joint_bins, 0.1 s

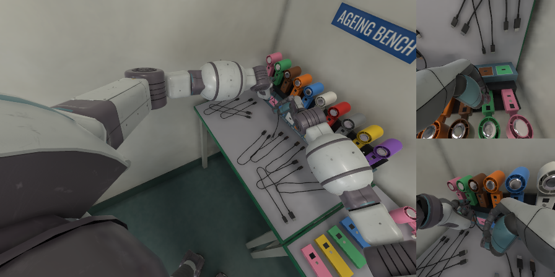R joints 50 19 -54 82 20 -42 85, 808 100 107, 18 69 -71, 97 -25 0, 0, tips 25 47 134, 30 62 135, 9 56 79. L joints 68 33 -74 72 36 -37 -124, 946 184 133, 99 -8 -10, 12 19 97, 0, tips 22 -48 153, 25 -69 155, 9 -55 79. Torso joints 554. Base. Camera 107 39 743, 48 31 -82, 54 -84 0

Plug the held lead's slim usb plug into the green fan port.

128 128 128 128 128 128 128 1 128 128 128 128 128 128 128 128 128 128 129 128 129 128 128 128 0 128 128 128 128 128 128 128 128 128 128 128 128 128
